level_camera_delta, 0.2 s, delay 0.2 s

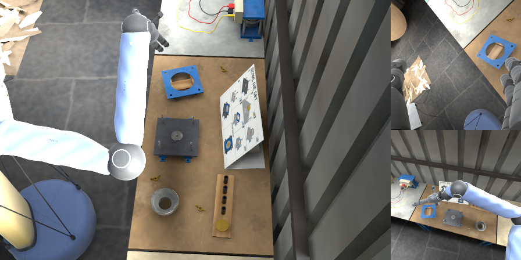R -192 1234 1265, 0 70 71, 62 56 -55, 152, tips 0 -92 177, 15 90 178, -15 90 178. Base. Camera 1811, -1 84 54, 100 1 0

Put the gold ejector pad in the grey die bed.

R628629382474550543500t500500500i500500500m500500500 B500500500
